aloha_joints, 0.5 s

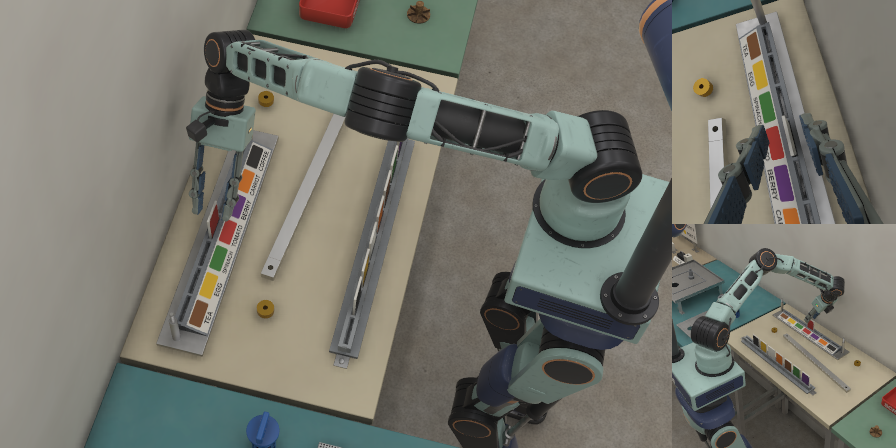R joints -25 65 -47 76 75 80 47, 621 134 949, -4 51 -86, 100 9 0, 40. Torso joints 434. Base. Camera 122 1053 2585, 15 -50 -85, -94 -33 3
[-0.444, 1.126, -0.817, 1.320, 1.303, 1.391, 0.827, 0.29, 0.434, 0.000, 0.000, 0.000]

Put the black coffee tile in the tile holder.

[-0.654, 0.907, -0.902, 1.751, 1.282, 1.326, 0.684, 0.30, 0.435, 0.000, 0.000, 0.000]
